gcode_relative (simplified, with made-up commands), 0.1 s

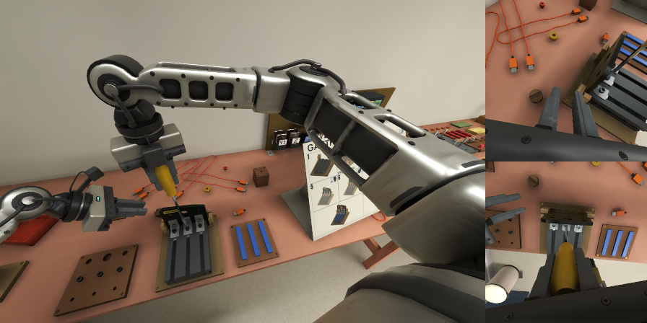R 417 21 269, -1 0 -100, 15 -99 0, 25. L 488 126 131, 15 -70 -70, -98 -20 -1, 18. Base. Camera 118 -35 539, 70 -31 -64, -41 -91 0

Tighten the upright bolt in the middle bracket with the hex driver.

T1 G91 G1 X-0.1 Y0.7 Z-0.2 A0.0 B0.0 C12.6 S15.5
